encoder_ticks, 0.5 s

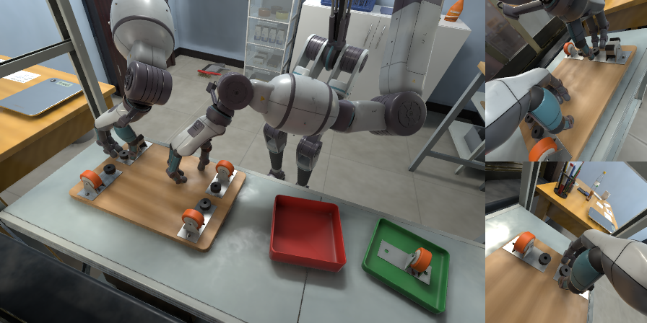R joints 103 23 -111 75 56 -85 131, 825 -167 758, 0 1 -100, 38 -93 -1, 33, tips 22 32 153, 33 85 154, 9 85 154. L joints 53 22 -47 98 16 -71 37, 731 16 747, 1 -1 -100, -98 20 -1, 40, tips 21 -30 152, 33 -89 154, 9 -92 154. Torso joints 476. Base. Camera 1033 414 1253, -58 -43 -69, -65 76 7
3215,2310,782,2897,2684,1082,3539,33,22,32,153,33,85,154,9,85,154,2656,2302,1518,3160,2225,1236,2469,40,21,-30,152,33,-89,154,9,-92,154,476,0,0,2048

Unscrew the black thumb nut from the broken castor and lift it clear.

3172,2235,858,2724,2802,939,3719,2,27,76,135,31,62,147,8,62,145,2652,2301,1514,3153,2217,1241,2470,46,21,-25,153,33,-92,155,9,-92,154,475,0,0,2048
